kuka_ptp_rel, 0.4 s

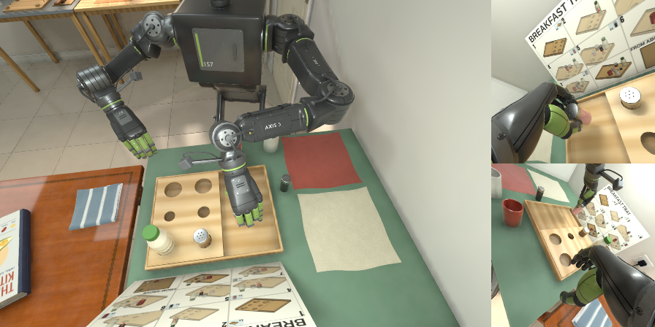R joints 37 54 -22 126 76 -86 1, 402 -202 922, 0 0 -100, 65 76 -1, 62, tips 15 8 124, 21 86 126, 4 86 125, -12 86 122, -27 85 110. L joints 84 26 -84 89 47 -93 89, 589 131 900, 1 0 -100, -87 -49 -1, 30, tips 15 -25 124, 21 -69 126, 4 -69 125, -12 -64 122, -27 -85 110. Torso joints 351. Base. Camera 818 195 1465, -57 -10 -82, -13 99 -3

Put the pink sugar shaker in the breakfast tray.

R: PTP_REL {A1 -0.18, A2 0.02, A3 -0.01, A4 0.03, A5 -0.11, A6 0.13, A7 -0.05}
L: PTP_REL {A1 -1.10, A2 -14.98, A3 -0.64, A4 -6.48, A5 -0.45, A6 -9.99, A7 14.00}
L: GRIP(14.9)
SET_torso({t1 1.0})
